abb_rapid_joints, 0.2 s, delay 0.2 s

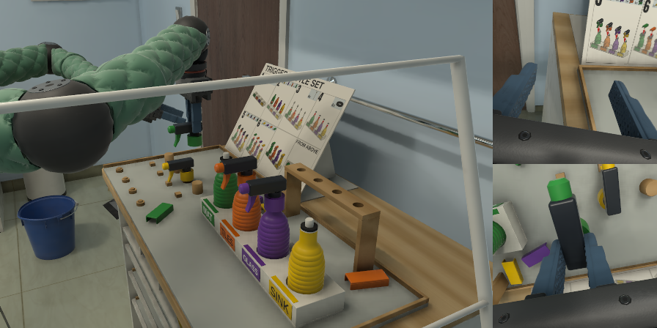R joints 98 22 -86 97 -82 96 -125, 751 61 179, 0 0 -100, -34 94 0, 21. L joints 87 77 -94 136 18 -66 -96, 709 374 112, 91 9 -41, 10 -99 1, 78. Torso joints 567. Base. Camera 751 -970 498, 11 92 -38, 99 -12 0
T_ROB_R: MoveAbsJ [98.3,22.3,-85.9,96.8,-81.7,96.0,-124.8], vmax, fine, tool0;
T_ROB_R: g_MoveTo 20.9;
T_ROB_L: MoveAbsJ [87.0,77.1,-94.4,136.4,17.9,-65.6,-95.5], vmax, fine, tool0;
T_ROB_L: g_MoveTo 77.7;
Set_torso [567.3];
Set_base [0.0,0.0,0.0];

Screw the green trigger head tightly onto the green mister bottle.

T_ROB_R: MoveAbsJ [100.0,28.7,-85.5,95.2,-80.7,98.3,-132.5], vmax, fine, tool0;
T_ROB_R: g_MoveTo 0.5;
T_ROB_L: MoveAbsJ [86.8,77.1,-94.6,136.3,17.6,-65.5,-95.3], vmax, fine, tool0;
Set_torso [569.6];
